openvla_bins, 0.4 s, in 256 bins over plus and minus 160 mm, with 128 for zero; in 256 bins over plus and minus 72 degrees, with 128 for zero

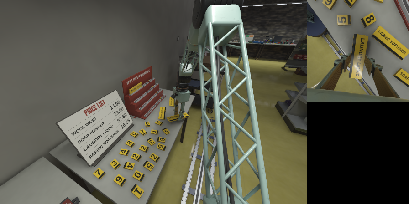R 211 112 1009, 0 85 52, -35 -49 80, 57. Base. Head -23 32. Camera 689, 0 -85 -53

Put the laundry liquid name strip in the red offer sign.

137 125 127 128 178 159 83 128 128 128 128 128
